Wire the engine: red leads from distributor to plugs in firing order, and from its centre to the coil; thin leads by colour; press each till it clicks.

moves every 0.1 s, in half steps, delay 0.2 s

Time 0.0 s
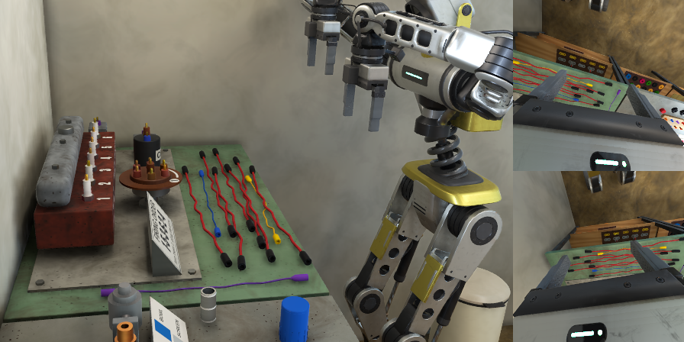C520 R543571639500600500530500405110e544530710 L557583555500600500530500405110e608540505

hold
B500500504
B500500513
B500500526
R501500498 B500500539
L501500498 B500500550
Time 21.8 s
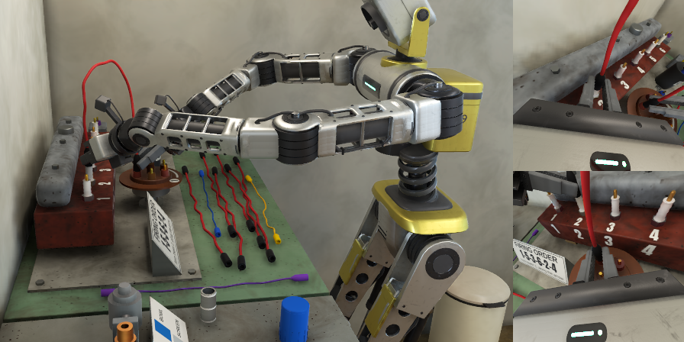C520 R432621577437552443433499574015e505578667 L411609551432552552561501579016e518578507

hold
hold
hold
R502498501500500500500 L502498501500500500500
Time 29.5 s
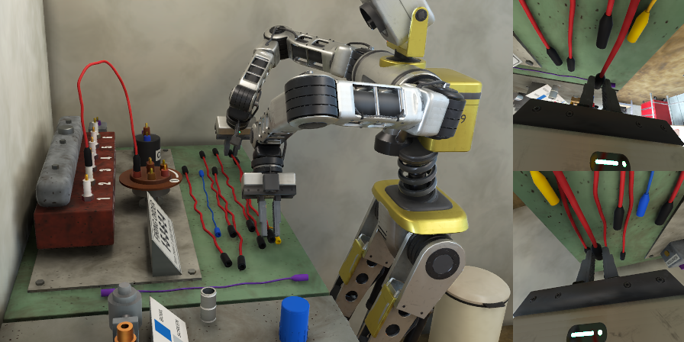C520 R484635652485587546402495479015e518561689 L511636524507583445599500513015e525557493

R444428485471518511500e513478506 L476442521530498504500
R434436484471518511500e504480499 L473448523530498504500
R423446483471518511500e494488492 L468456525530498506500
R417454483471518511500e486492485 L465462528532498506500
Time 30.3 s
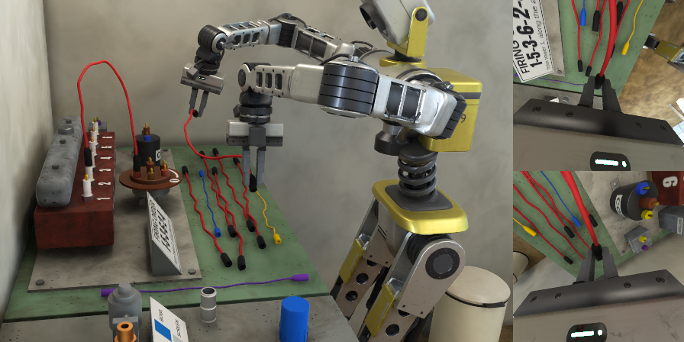C520 R457607646478597511403477512015e521553690 L500612535500599488599502515015e536549480

R404482478472518514500 L458486532532500504500
R406484479471518511500 L457486534532500506500
R406486477471518511500 L456488532530498506500
R409488476472518514500 L456490530530498506500
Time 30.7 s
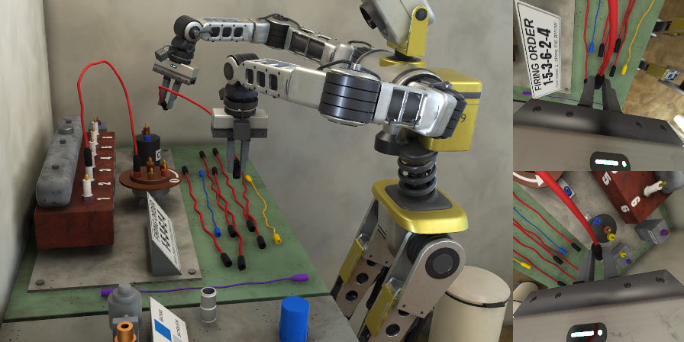C520 R437601641470595493409473531015e514554683 L491608542497599511599501517015e537552478

R415490476472520514500 L456492530532498506500
R422488474470520513500 L459490528532498506500e499518497
R429486472471520511500 L460488527532498506500
R438486471471518511500 L458488526530500506500
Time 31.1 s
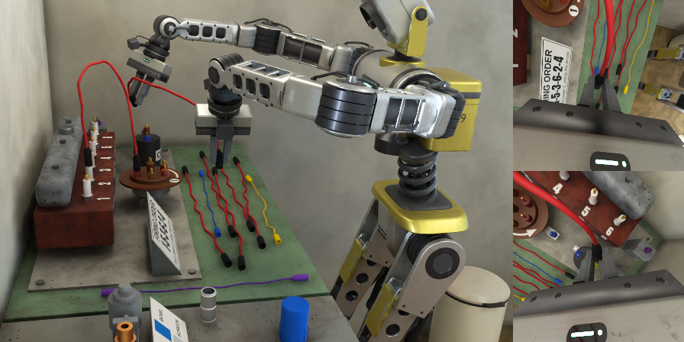C520 R417598636460589478417475549015e507557671 L481606548492594533598502518015e536557478

R451490458473518512500 L451492528530500506500
R464492444473520512500 L443498532530498506500
R482498427473518512500 L431506536530498506500
R499504413473516512500 L422514537528500505500
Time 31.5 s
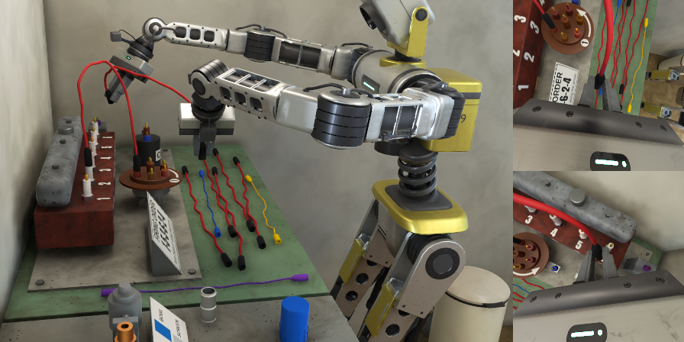C520 R404595629449579466427481565015e502560660 L471603554488583554598501519015e534562479

R512512407473516510500 L420522543528500505500
R516516406476516509500e502500507 L423528546528498505500
R509518410476514509500e494500487 L432530551526498504500
R498518417478512508500 L442526552522498505500
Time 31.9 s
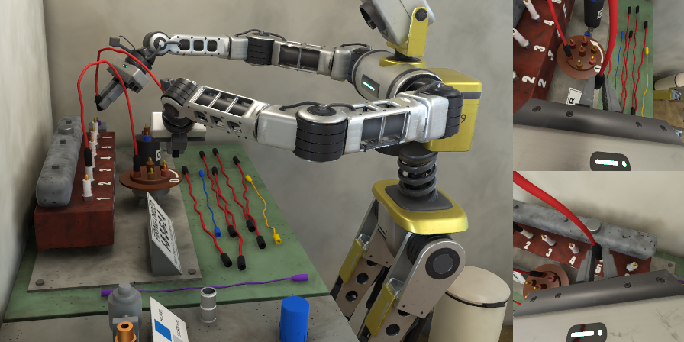C520 R402596611438566459438490577015e503563663 L455606563486569571598500520015e526571489

R493516439484510505500 L460520544515498505500
R491510463490506505500 L477514530509498503500
R495504484495504503500 L491504516
R497502495
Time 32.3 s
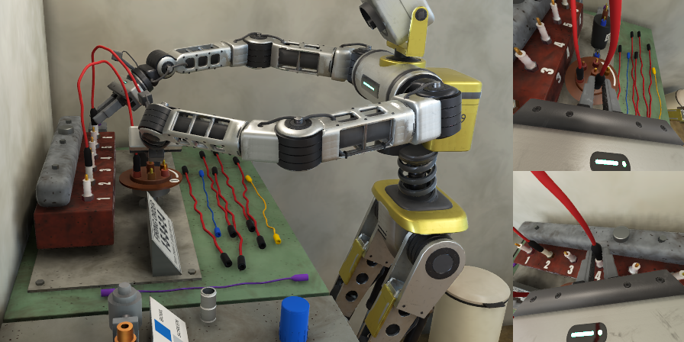C520 R403600594430556455445499584015e501564658 L443612573483556581598500521015e520580503

L500500500500500500500
hold
hold
hold
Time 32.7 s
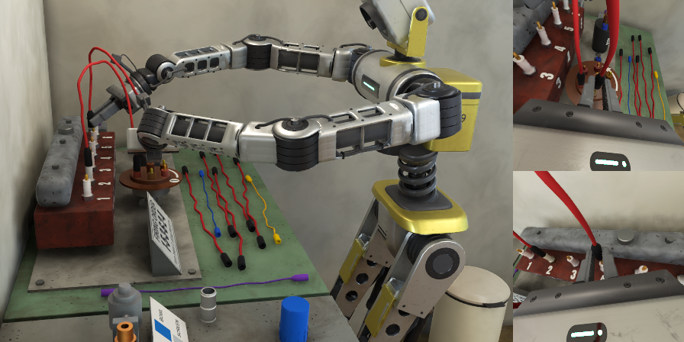C520 R402600591429554455447500585015e501565656 L441612575482555582598500521015e519581506

R500510500499500504500 L500510500
R500520500497500509500 L498520499502500501500
R500530500495500509500 L498528499501500503500
R499534502496500507500 L500532500
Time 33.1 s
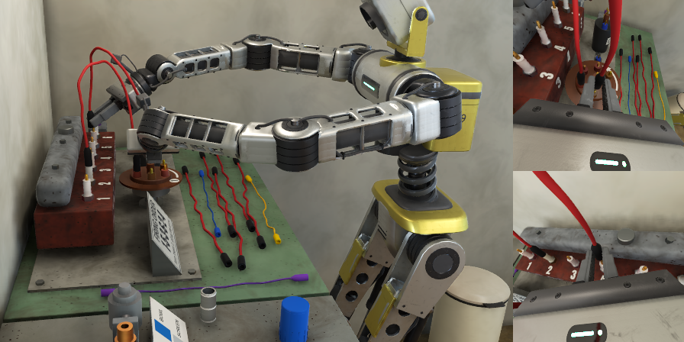C520 R402601591428553455447500585015e501565656 L441613575482554582598500521015e519581506

R500536500 L502536501
R500536500499500502500 L500536500
R498542499 L499548502
R498554499 L501556503
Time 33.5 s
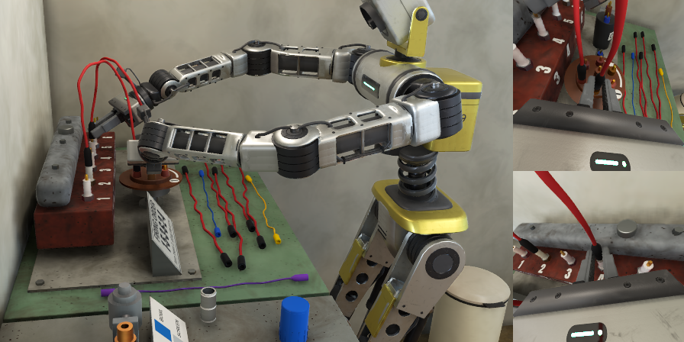C520 R402608591425548454447499585015e501569658 L441619575481553583598501522015e520585507

R498560499 L501560503
R500560500 L501558503
R500562500
hold
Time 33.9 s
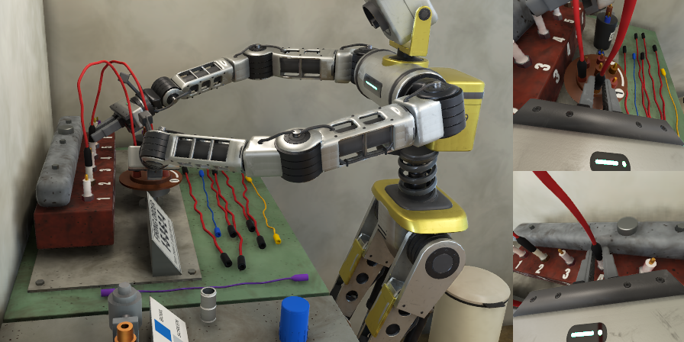C520 R402610591424543452447499585015e501572657 L441621575479550584597503522015e520587508

hold
hold
R499546502 L499542502
R499528502 L499524502
R500512500 L499510502
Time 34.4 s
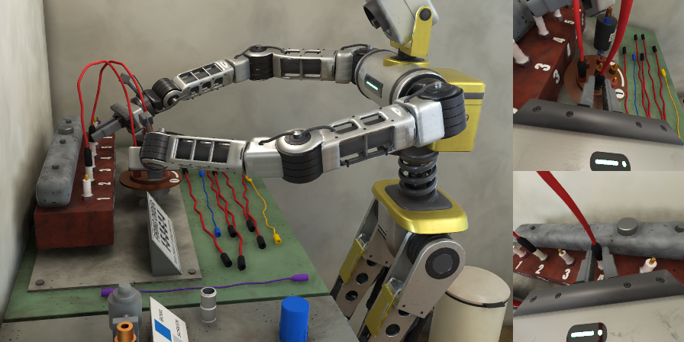C520 R402610591423542452447499585015e501573657 L441621575479549585597503522015e520588508

R500496500 L499496502
R500492500 L499494502
hold
hold
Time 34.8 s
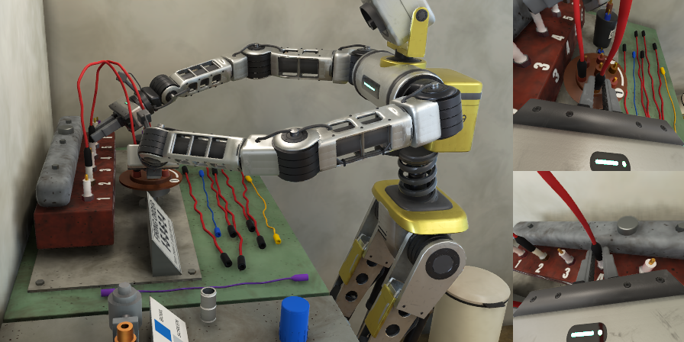C520 R402610591425547454447499585015e501571658 L441621575481553583598501522015e520586507

hold
R502498501500500500500 L502498501500500500500
hold
hold
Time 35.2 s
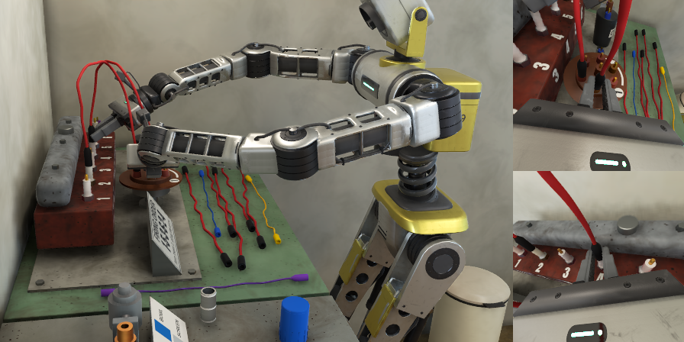C520 R402610591426549454447499585015e501570658 L441621575482554582598500521015e520585507

hold
R502498501499500502510 L502498501500500500510
R502498501499500502508 L502498501500500500508
hold
hold
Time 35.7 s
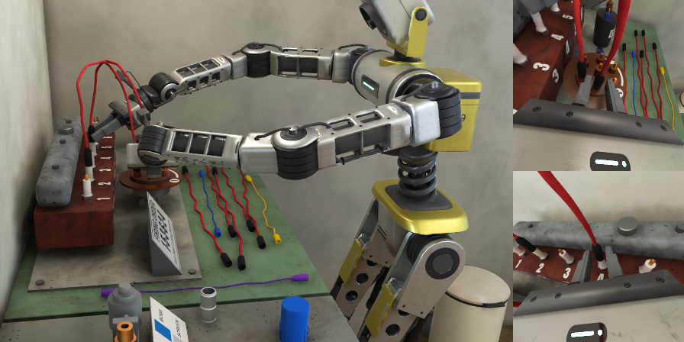C520 R402609591426548454447499585025e501570658 L441620575482554582598500521025e520585507

R501502503 L499502496
R510492508 L502492488
R522486516503498499500 L507484479497500501500
R537484527508494496500 L515482469494500500500
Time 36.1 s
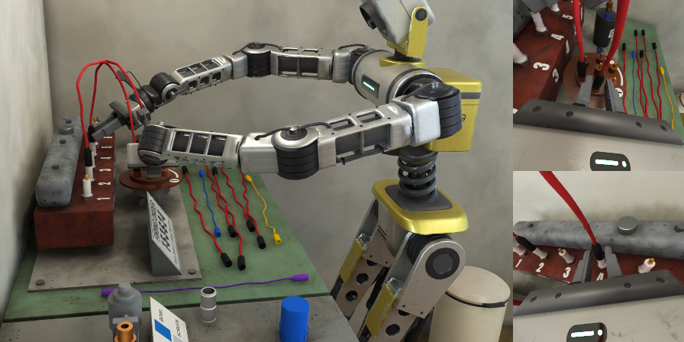C520 R402609592426548454447499585023e501570658 L441620574482554582598500521023e520585507

R551486538515492494500 L523486461486500497500
R561490546522488491500 L530488461476502496500
R566498549527484488500 L535494465470502494500
R567504552530482487500 L539498466468500494500
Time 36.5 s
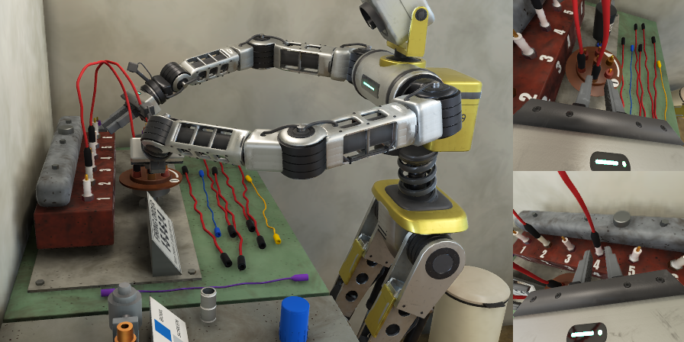C520 R411605598429554455443494582023e504566668 L445617567482561578598501521023e522582500

R568506554530482485500 L540502467468500494500
R566508556532482485500 L542502470468502494500
R566512556532482487500e530480537 L545504473468502494500
R563514557530482485500e529480533 L547506473466500493500
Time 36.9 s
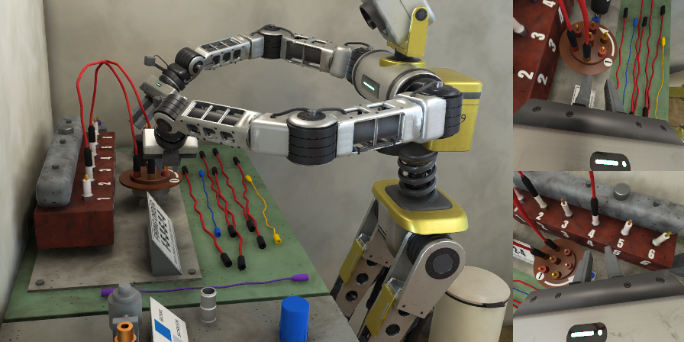C520 R426606610441570460432483571023e511560679 L454616560486578561598502520023e524574492

R563514557530482485500e528486530 L547508473466500493500
R563518557532482485500e527490528 L548508476468500494500
R561520556532482485500e525492525 L549510479469502492500
R559522556530482485500e524494523 L549512479469502492500
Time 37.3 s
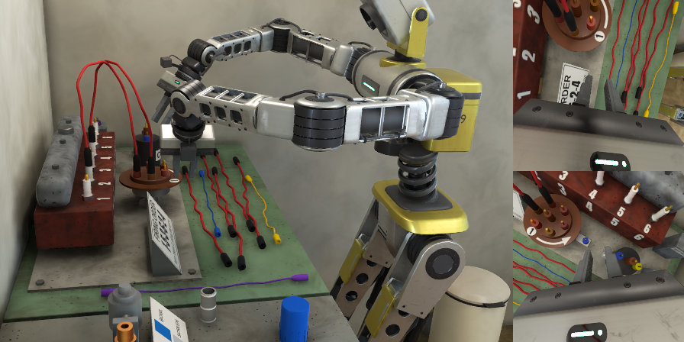C520 R440609623453583471421475556023e517557687 L464618554490591540598502520023e526566488

R558524555530482487500e521496520 L549514480468500494500
R558528555532482487500 L549514480466500493500
R558526553532482487500 L551516481466502493500
R556530553530484485500 L551518481468502494500
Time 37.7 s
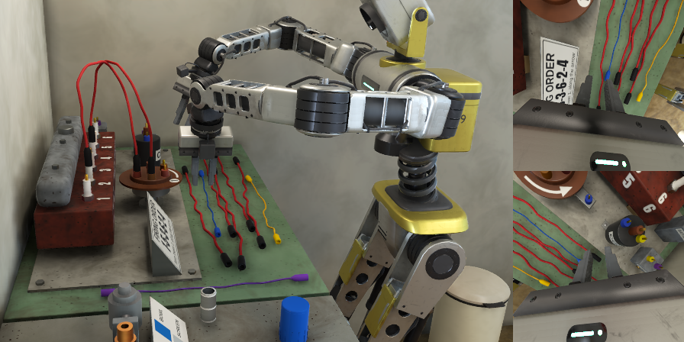C520 R453613635464592486412472539023e523555692 L475620549495598517598502519023e527560488

R552530551530484485500 L548520482468500494500
R552532551532482485500 L547522484468500494500
R551534551532482487500 L545522485466500493500
R549536548530484487500 L545524485466500493500e485488533
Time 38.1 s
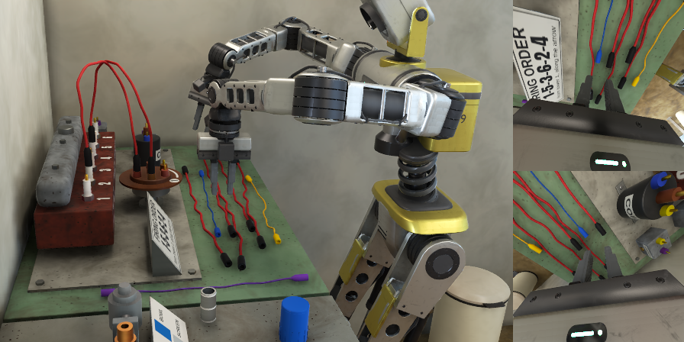C520 R465620646475597504405475520023e527556696 L486625545500600493598502518023e526556491

R547536547530484487500 L545526485468502494500e484492535
R544536544532482487500 L543528485469502492500e484498537
R543538542532482487500 L541530484469500492500
R541540541530482485500 L539532485468500494500
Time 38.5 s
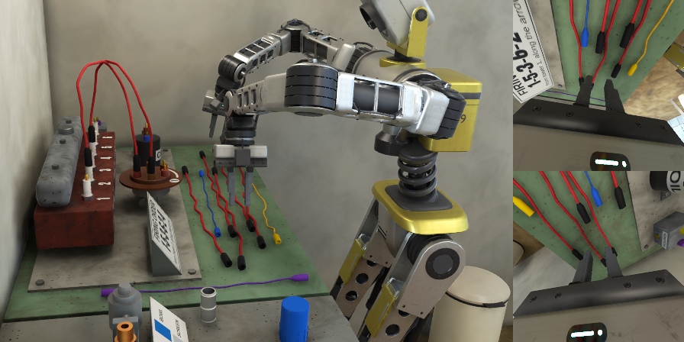C520 R476628657482595524402481502023e529558698 L496630542504595468599501516023e523553497

R540540539530484487500 L534532486468500494500
R537538534529484489500e492520497 L531530489470500494500
R530534529525486489500e492524497 L525528489474502496500
R520524522518490491500e494520498 L517520493480502496500
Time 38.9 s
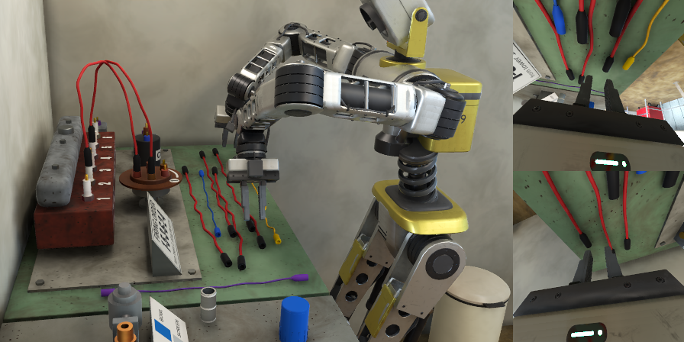C520 R485636666487589543401492486023e529560698 L504637539509584447599500516023e519556506

R513514513510494495500e498516499 L510512495488500498500
R505506504505498497500e498510499 L505506497
Re498500499
R500500500
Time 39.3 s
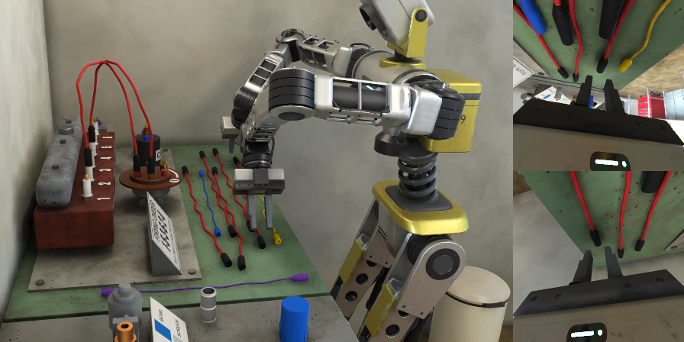C520 R489641670488584553402500479023e528564698 L507641537510577436599500516023e517560513

hold
R500504500 L502504501
R500512500 L502512501
R499522502500498500500 L500522500
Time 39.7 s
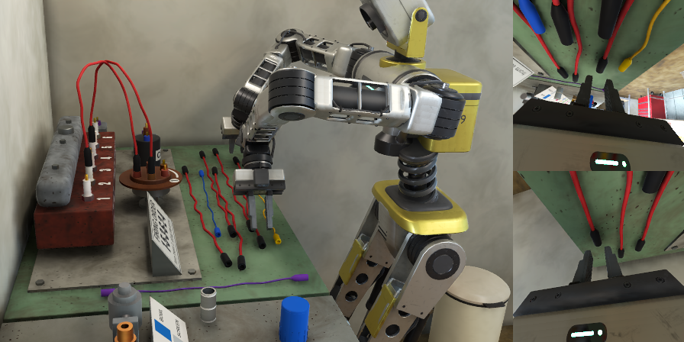C520 R489641670489584553402500479023e527565698 L507641537510577437599500516023e517560513

R499530502 L500530500500502500500
R501532503 L500532500
R500524500e497518501 L500526500
R500514500e501516503 L500514500
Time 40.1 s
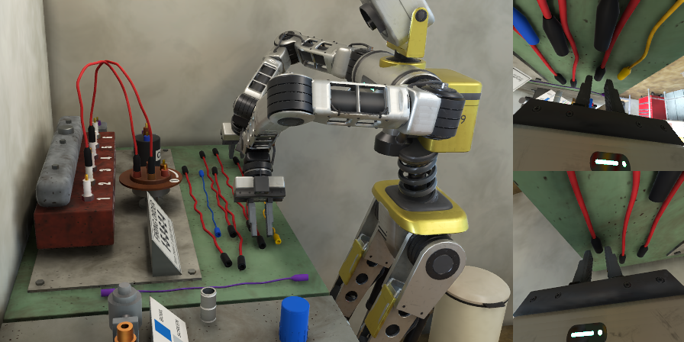C520 R489646670488584553402500478023e527566697 L507646538510577436599500515023e516562514

Re501508503 L499506502
R500502500
hold
hold
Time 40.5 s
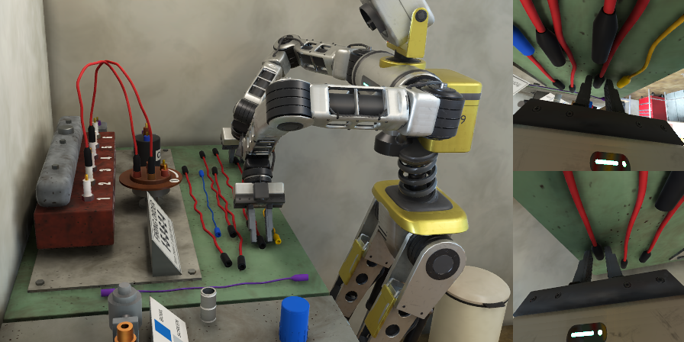C520 R489649670488584553402500478023e526569697 L507649538509577436599500515023e516565515

R500500500500500500477 L500500500500500500477
hold
hold
hold
hold
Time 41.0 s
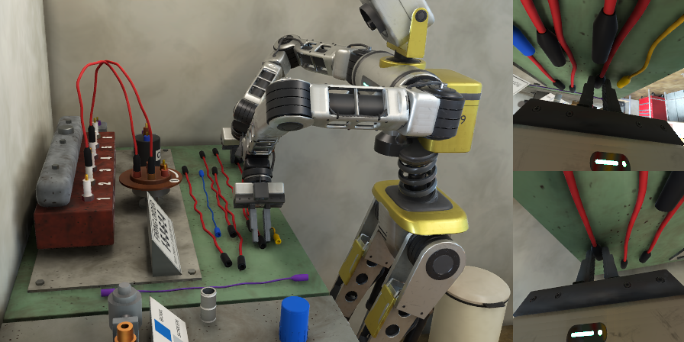C520 R489649670488584553402500478016e526569697 L507649538509577436599500515015e516565515

hold
R501488498 L499490502
R499474496497500501500 L499476504
R497454495494504504500 L496454505504496506500
R494434494490508505500 L495436509508490509500
R487418494482512509500 L488424511514486515500
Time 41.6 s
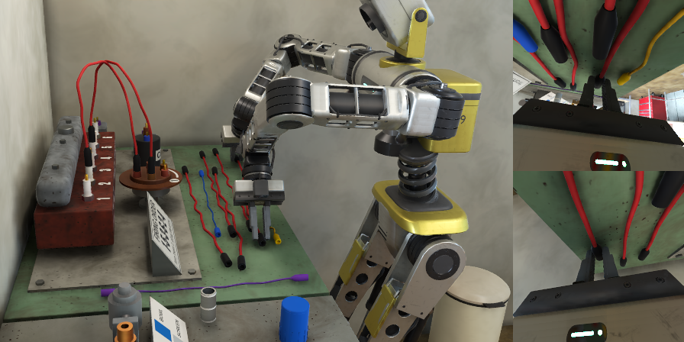C520 R489646670488584552402500478016e527568698 L507646538509577437599500515015e516564515

R478412495477518511500 L483420513516482520500
R468416496475520513500 L477424513518480523500
R459422497474520515500 L470432515520480523500
R448430497474520515500 L460442518520478523500
